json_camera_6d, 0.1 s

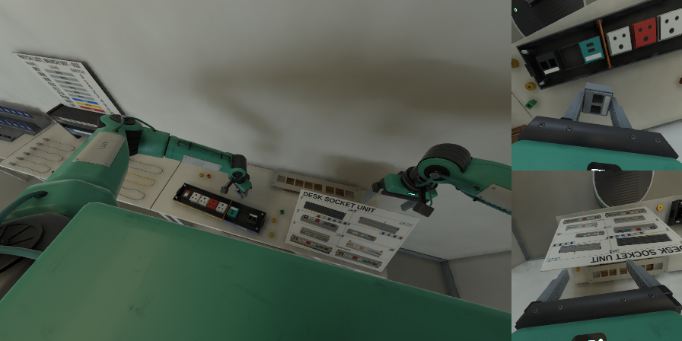R 418 104 552, 0 57 82, -97 -20 14, 110. L -70 101 837, 0 57 82, -67 -61 42, 47. Base. Head 14 55. Camera 856, 0 -57 -82
{"right": {"position": [0.418, 0.104, 0.552], "rotation": [-0.242, 0.794, -0.558, -0.970, -0.199, 0.138], "gripper": 0.110}, "left": {"position": [-0.070, 0.101, 0.837], "rotation": [-0.739, 0.556, -0.381, -0.674, -0.608, 0.420], "gripper": 0.047}, "base": [0.000, 0.000, 0.000], "head": [0.246, 0.962]}

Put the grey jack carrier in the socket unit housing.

{"right": {"position": [0.418, 0.104, 0.552], "rotation": [-0.242, 0.794, -0.557, -0.970, -0.198, 0.139], "gripper": 0.110}, "left": {"position": [-0.068, 0.130, 0.818], "rotation": [-0.943, 0.274, -0.187, -0.332, -0.776, 0.537], "gripper": 0.037}, "base": [0.000, 0.000, 0.000], "head": [0.245, 0.961]}
